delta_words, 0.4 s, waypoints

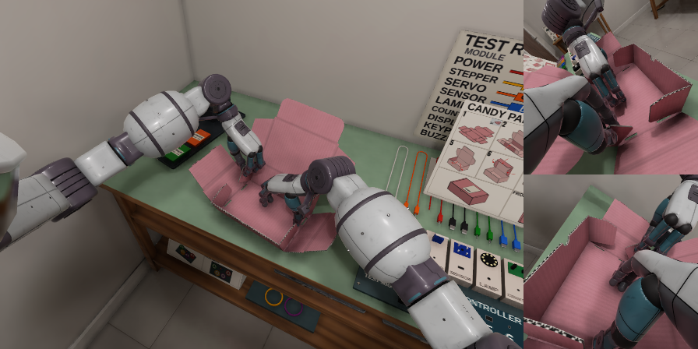R 64 736 558, 0 100 1, -74 0 67, 91, tips 21 1 153, 30 114 154, 7 112 153. L -42 684 679, 2 100 1, -82 1 58, 0, tips 19 -49 152, 32 -65 154, 6 -66 153. Base. Camera 1558, 1 72 69, 100 -1 0

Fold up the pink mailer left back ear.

R right 4 down 27 near 1 tipnear 1 close 3t500503501i499498500m499501501 L left 8 down 31 near 7 tipnear 1 tipleft 1t507466484i497522489m500510495 B500500500
